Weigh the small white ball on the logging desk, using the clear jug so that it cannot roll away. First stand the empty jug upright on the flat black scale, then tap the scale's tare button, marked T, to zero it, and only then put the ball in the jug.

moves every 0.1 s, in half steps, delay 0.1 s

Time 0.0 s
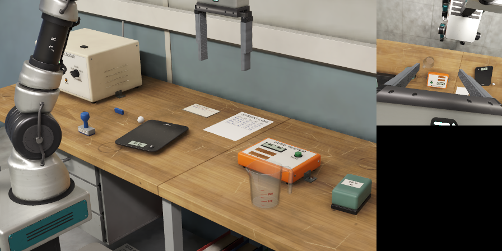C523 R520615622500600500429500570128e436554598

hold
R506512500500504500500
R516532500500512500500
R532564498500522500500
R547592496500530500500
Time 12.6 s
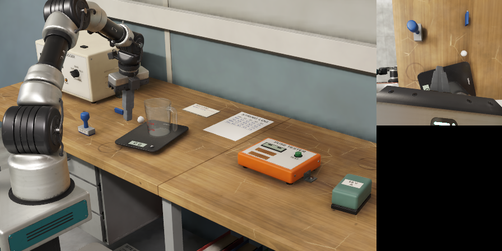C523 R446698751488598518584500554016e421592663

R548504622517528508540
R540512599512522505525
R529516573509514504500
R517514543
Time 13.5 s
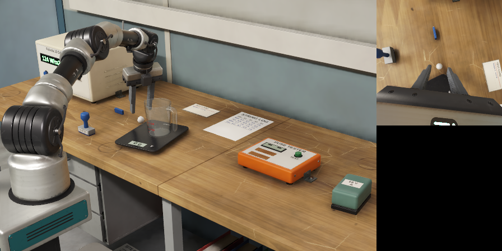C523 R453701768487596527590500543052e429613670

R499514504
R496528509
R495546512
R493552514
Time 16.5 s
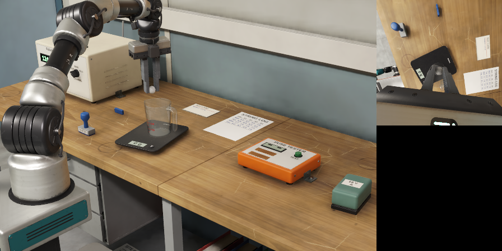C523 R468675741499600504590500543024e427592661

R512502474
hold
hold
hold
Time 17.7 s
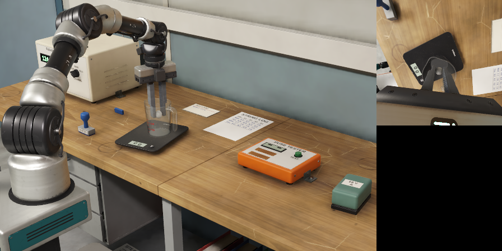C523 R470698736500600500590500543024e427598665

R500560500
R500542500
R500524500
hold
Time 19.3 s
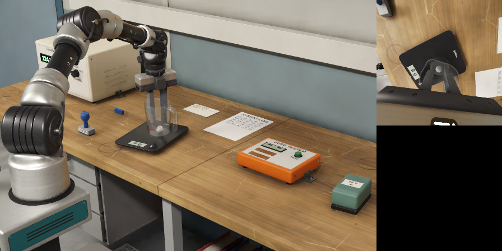C523 R470693736500600500590500543029e426597664

R500364500
R500364500
R502368499498500501540
R502388499498500501540
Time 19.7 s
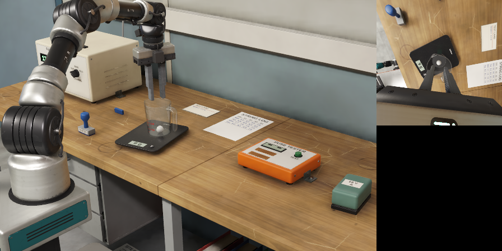C523 R470673736500600500590500543036e426590660

R499414498500500500540
R499448498500500500540
R498476501500500500540
R500494500498500501532
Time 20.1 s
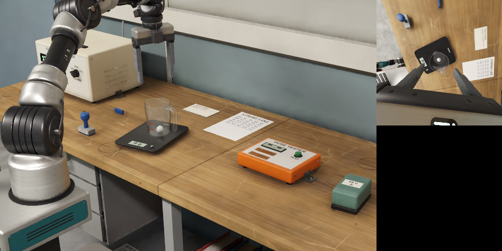C523 R470661735500600500590500543116e427588659

hold
R500500500500500500500
hold
hold
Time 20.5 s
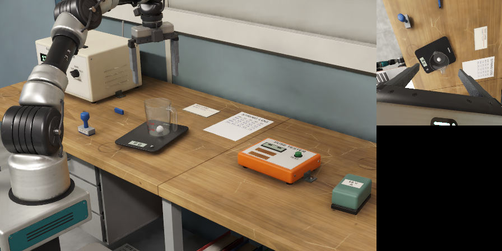C523 R471661735500600500590500543128e427589659

hold
hold
hold
hold
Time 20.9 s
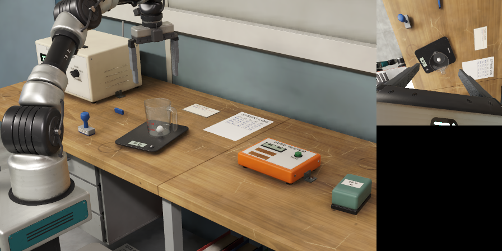C523 R470661735500600500590500543128e427589659

hold
hold
hold
hold
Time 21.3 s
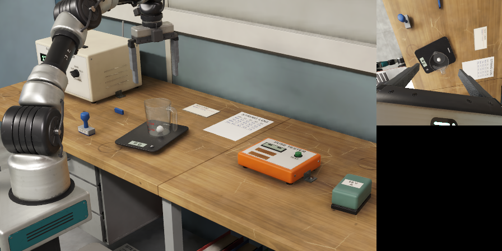C523 R470661735500600500590500543128e427589659

done
